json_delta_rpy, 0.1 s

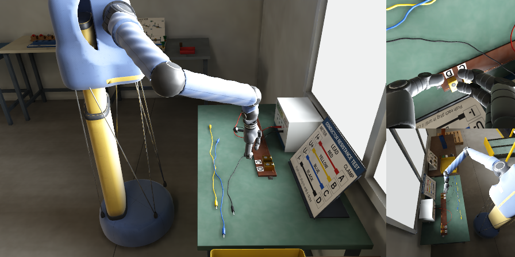R 638 -578 123, 17 16 -97, 58 78 22, 26, tips 0 -25 159, 15 23 160, -15 24 160. Base. Camera 100 -1806 1066, 16 84 -52, 98 -21 -3

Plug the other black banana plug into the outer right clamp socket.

{"arm": {"position": {"x": -15.8, "y": -20.1, "z": -3.2}, "rotation": {"roll": -0.5, "pitch": 0.7, "yaw": -4.1}}}
